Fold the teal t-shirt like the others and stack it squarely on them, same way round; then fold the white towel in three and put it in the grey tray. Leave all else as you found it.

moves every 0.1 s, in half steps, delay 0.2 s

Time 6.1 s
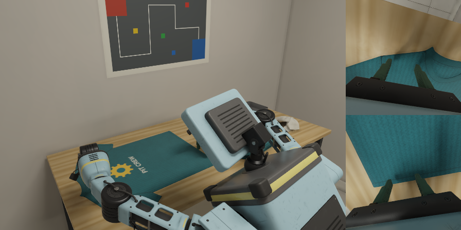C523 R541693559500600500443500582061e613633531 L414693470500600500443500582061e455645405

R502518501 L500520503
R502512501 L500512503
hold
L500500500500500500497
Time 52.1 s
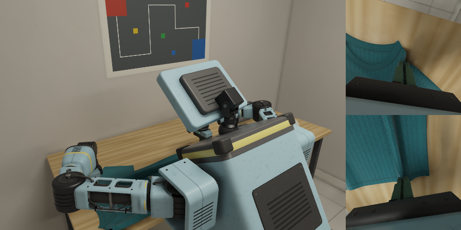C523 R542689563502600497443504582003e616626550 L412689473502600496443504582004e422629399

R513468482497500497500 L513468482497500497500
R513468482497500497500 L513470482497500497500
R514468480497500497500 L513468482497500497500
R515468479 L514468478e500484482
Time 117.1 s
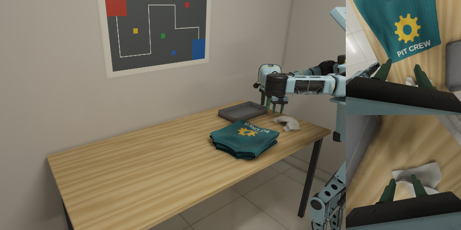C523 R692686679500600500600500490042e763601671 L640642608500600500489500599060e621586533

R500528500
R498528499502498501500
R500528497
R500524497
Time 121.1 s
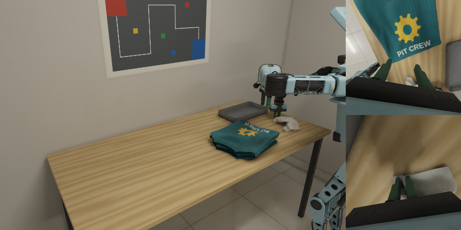C523 R692699679500600500600500491006e761609667 L640642608500600500489500599060e621586533

hold
hold
hold
R500504500
hold
R500506500
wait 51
R500502500
R500504500
R500504500
R500500500
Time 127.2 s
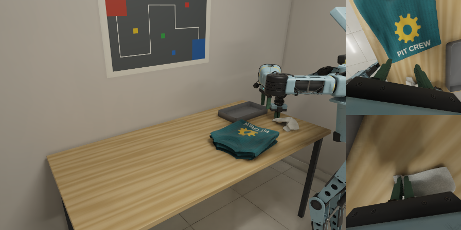C523 R692699678500600500600500491006e761609667 L640642608500600500489500599060e621586533

R501496498
R501490498
R501484498
R501478498
R501474498498500499500
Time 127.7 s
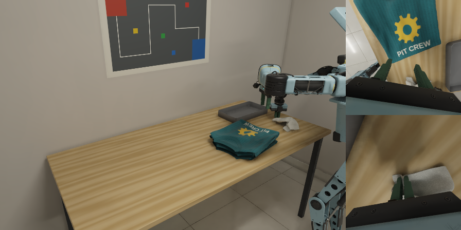C523 R693697678500600500600500491006e761607668 L640642608500600500489500599060e621586533

R501470498
R503466497
R504462498
R504456498
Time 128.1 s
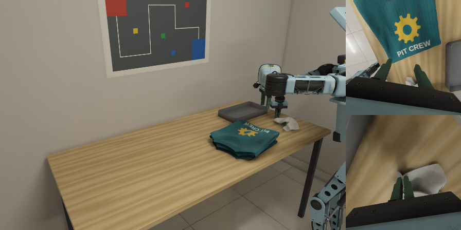C523 R693691678500600500600500491006e763603671 L640642608500600500489500599060e621586533

R503452497
R501450496
R503452497
R501470498
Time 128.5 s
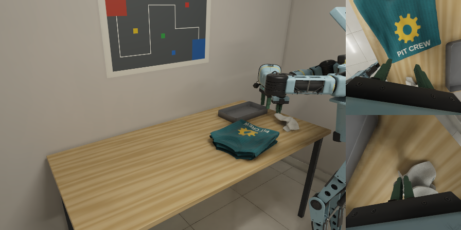C523 R693680677500600500600500491006e766596673 L640642608500600500489500599060e621586533

hold
hold
hold
R501490498
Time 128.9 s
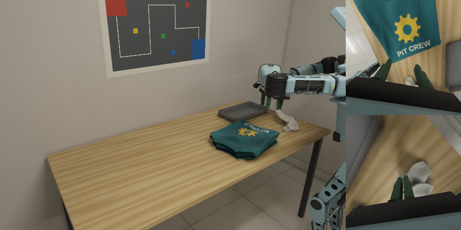C523 R694675677500600500600500491006e766594674 L640642608500600500489500599060e621586533

R504480495500502500500
R504468495500504500500
R504462495500504500500
R505456494500504500500
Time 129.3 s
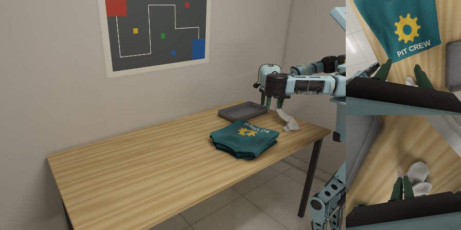C523 R694671677500600500599500489006e767591675 L640642608500600500489500599060e621586533

R507454492500504500500
R507454492500504500500
R507454492500504500500
R507452492500504500500
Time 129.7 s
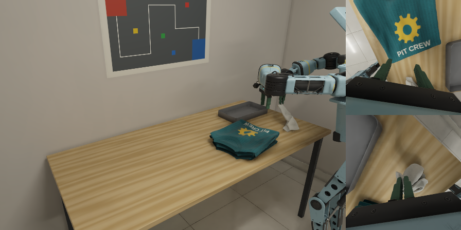C523 R695661675500600500599500486006e770585677 L640642608500600500489500599060e621586533

R505452494498504499500
R505454494498504499500
R505454491500504500500
R505452491500504500500
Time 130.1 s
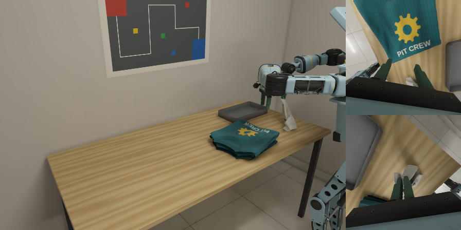C523 R697650674500600500599500483006e772579677 L640642608500600500489500599060e621586533

R505454494500504500500
R507456495500504500500
R505458494500504500500e505470497
R502466494
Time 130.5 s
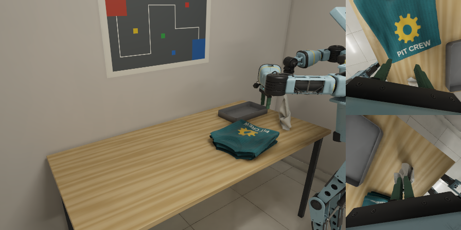C523 R698640672499600500598501480006e775574678 L640642608500600500489500599060e621586533

R501476496498502499500
R503490497498502499500
hold
hold
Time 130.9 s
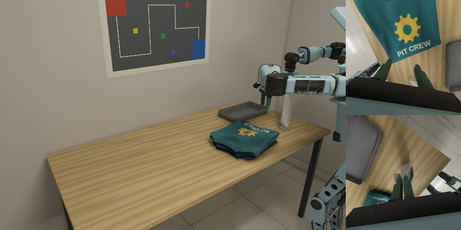C523 R699634671500600500598500478006e775570677 L640642608500600500489500599060e621586533

hold
hold
hold
hold
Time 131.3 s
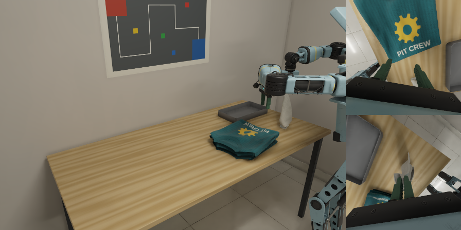C523 R699634671500600500598500478006e775570677 L640642608500600500489500599060e621586533

hold
hold
hold
hold
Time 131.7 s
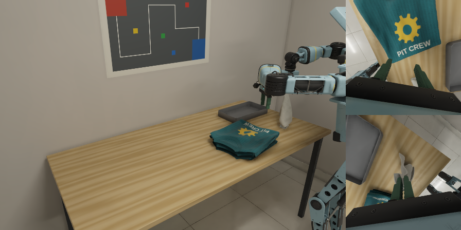C523 R699634671500600500598500478006e775570677 L640642608500600500489500599060e621586533

hold
hold
hold
hold
